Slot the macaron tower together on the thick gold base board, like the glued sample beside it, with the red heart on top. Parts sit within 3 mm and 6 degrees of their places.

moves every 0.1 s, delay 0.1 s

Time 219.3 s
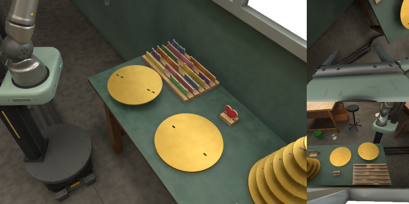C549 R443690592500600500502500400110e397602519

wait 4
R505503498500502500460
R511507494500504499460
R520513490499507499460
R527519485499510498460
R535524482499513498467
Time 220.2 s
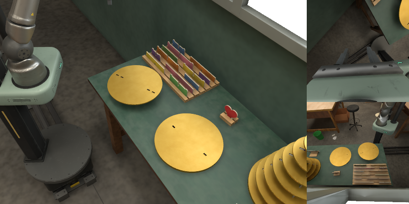C549 R447693590501600499496499400053e399603520

R538525480499514498500
R540526480499515497500
R540526479499515497500
R539527479499514498500
R539527479499514498500
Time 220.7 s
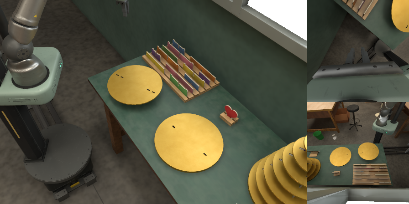C549 R468707579505600496469498405020e409609522

R539526479498515497500
R539526480498515497500
R539527480499514497500
R539527479499514497500
R538526480499514497500
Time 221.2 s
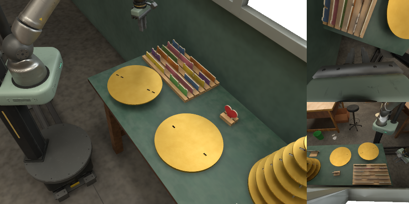C549 R490722567507599492444497417020e421621525

R538527480499515497500
R538527479499515497500
R538527480499514498500
R534526482499512498500
R529524485499510498500
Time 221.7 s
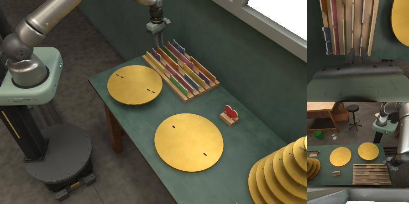C549 R511737555508599487423498437020e434638526

R519518490500507498500
R510512494500504499500
R503505498
R501502500
hold
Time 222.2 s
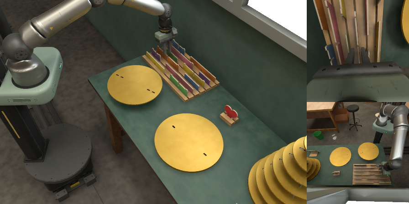C549 R520746550509599485416500446020e440649526

hold
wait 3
R500503501
R499508501500500499500
R499515501
R500519500
